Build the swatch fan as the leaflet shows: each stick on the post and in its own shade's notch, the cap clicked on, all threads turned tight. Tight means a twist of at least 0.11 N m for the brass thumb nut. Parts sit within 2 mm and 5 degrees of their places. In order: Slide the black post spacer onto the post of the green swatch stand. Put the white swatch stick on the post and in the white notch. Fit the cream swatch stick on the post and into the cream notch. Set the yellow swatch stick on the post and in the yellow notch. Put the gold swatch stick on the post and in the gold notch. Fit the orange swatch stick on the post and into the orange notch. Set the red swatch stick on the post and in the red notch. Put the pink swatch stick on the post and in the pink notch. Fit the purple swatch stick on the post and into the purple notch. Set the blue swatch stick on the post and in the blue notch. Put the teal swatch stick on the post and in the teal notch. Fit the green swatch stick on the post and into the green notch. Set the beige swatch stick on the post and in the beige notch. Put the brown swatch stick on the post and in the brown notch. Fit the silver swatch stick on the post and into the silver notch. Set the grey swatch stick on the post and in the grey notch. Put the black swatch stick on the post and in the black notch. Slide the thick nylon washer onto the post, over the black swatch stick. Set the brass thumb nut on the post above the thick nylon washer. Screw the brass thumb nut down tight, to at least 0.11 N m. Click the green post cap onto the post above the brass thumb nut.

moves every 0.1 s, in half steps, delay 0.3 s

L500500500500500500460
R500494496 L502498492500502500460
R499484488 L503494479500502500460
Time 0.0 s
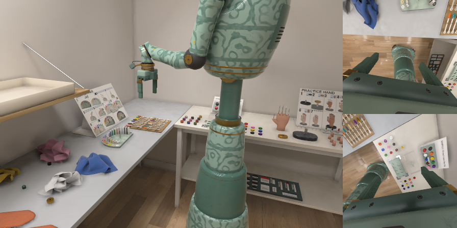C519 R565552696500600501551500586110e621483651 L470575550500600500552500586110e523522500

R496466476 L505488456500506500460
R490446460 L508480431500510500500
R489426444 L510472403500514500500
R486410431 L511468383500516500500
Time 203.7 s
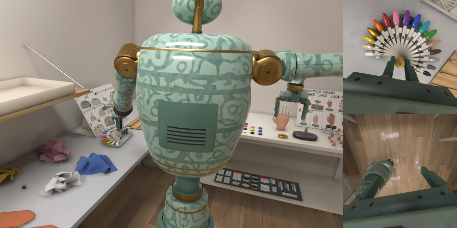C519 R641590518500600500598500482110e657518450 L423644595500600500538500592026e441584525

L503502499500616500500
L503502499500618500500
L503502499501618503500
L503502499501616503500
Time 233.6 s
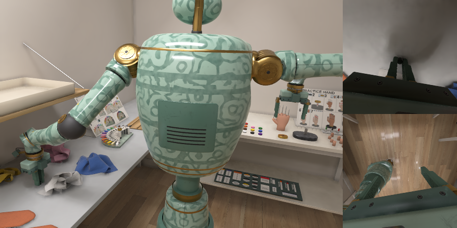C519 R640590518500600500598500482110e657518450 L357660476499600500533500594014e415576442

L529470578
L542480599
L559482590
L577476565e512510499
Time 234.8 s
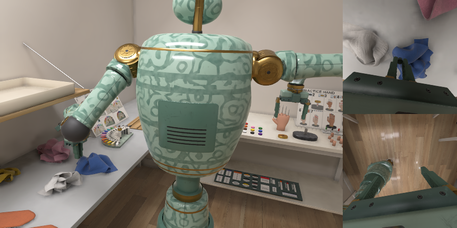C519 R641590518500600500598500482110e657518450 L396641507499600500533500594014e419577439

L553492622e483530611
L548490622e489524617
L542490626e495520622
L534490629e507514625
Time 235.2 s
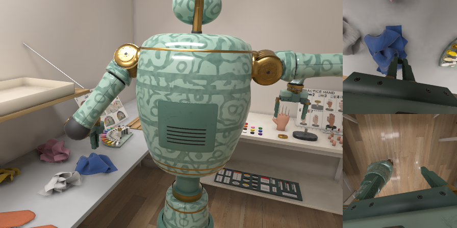C519 R640590519500600500598500482110e657518450 L408640532499600499533501594014e414583460

L527490630e517508628
L520492631503498499500e528500628
L511496631e534492629
L506498631
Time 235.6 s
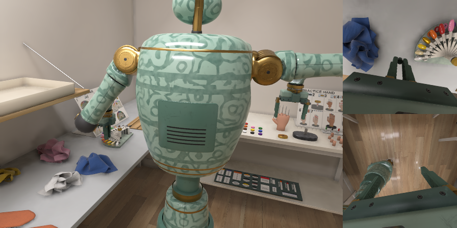C519 R640590519500600500598500482110e657518450 L415638559499600499534501594014e415586487

L504500617
L504500599
L503500568503500499500
L501500540
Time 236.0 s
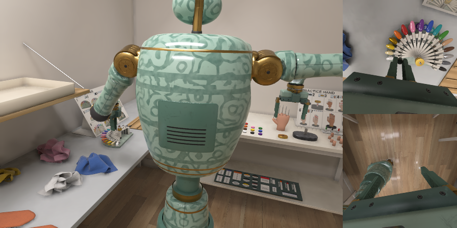C519 R640590519500600500598500482110e657518450 L417637586499600499533501594014e422582514

L502502519
hold
hold
hold
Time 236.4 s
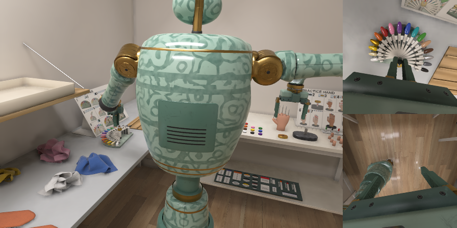C519 R640590519500600500598500482110e657518450 L417637597499600500533500594014e426577525

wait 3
L509498495
L518498491
L525496490
L523498489
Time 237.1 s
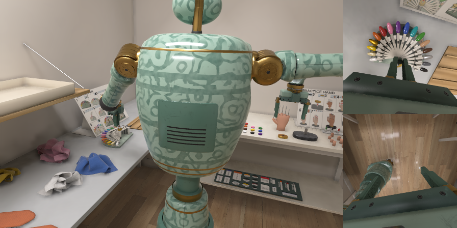C519 R640590519500600500598500482110e657518450 L418637596499600500533500594014e427578524

L514504493
L505510498
L500512500
L500514500
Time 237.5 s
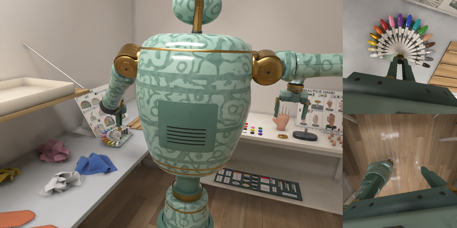C519 R641590519500600500598500482110e657518450 L423638595499600500533500594014e427580522

hold
hold
hold
L500502500
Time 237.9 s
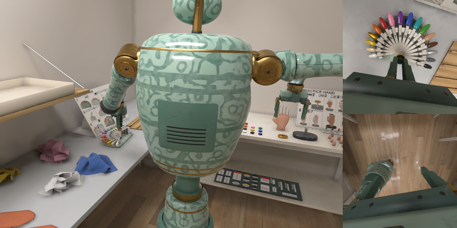C519 R640590519500600500598500482110e657518450 L423640595500600500533500594014e428580522

hold
L500504500
L500506500
L500508500
L499510497
L499512497
hold
L501514498
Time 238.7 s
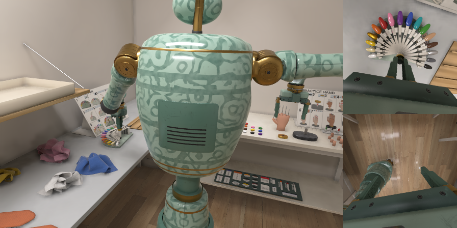C519 R641590518500600501598500482110e657518450 L423640595499600501533500594014e428580522

L501516498
hold
L499520497
L499522497
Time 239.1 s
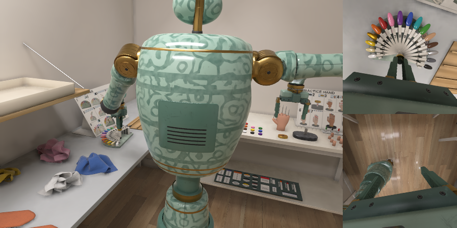C519 R641590518500600501598500482110e657518450 L423640595499600501533500594014e428580522

L499522497
L501522498
L501522498
L501522498
hold
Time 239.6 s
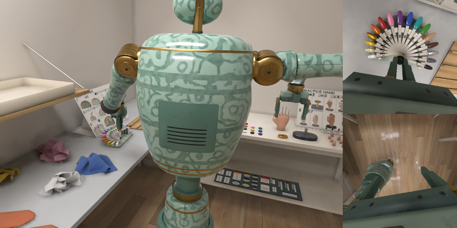C519 R641590518500600501598500482110e657518450 L423641595499600501533499594014e428580522

hold
L499512497
L499504497
L499502497
hold
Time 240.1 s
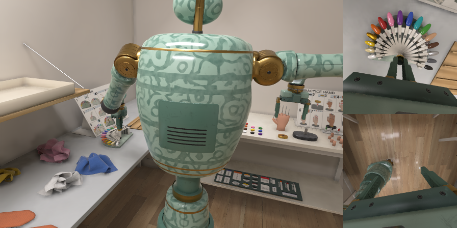C519 R641590518500600501598500482110e657518450 L423641595499600501533500594014e428580522

hold
hold
hold
L501500498
L501498498
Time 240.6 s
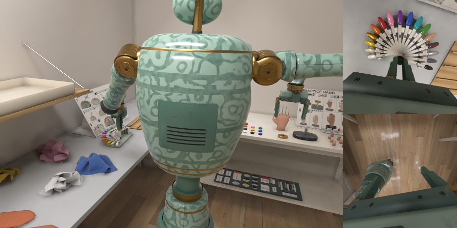C519 R641590519500600500598500482110e657518450 L423641595499600501533500594014e428580522

hold
hold
hold
hold
hold
L501496498
L501494498
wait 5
L500496500500500500510
hold
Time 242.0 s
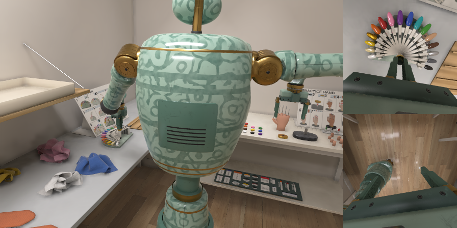C519 R640590519500600500598500482110e657518450 L423641595499600500533500594014e428581522

hold
hold
hold
hold
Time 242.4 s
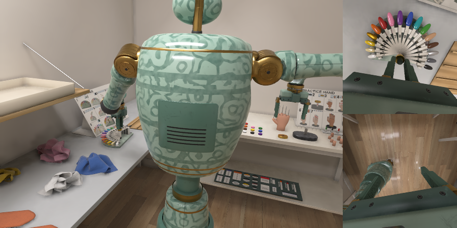C519 R641590518500600500598500482110e657518450 L423641595499600500533500594024e428580522

hold
L499488497
L499474497
L502452492
L507434481498500499540
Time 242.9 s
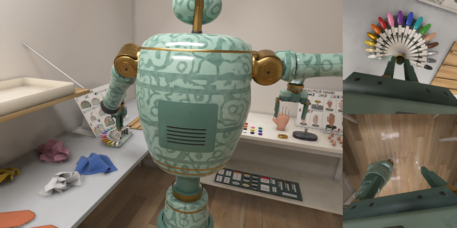C519 R641590519500600500598500482110e657518450 L423640595499600500533500594024e428580522

L514432456498500499540
L522442431500500500540
L525462419500500500540
L523480423498500499526
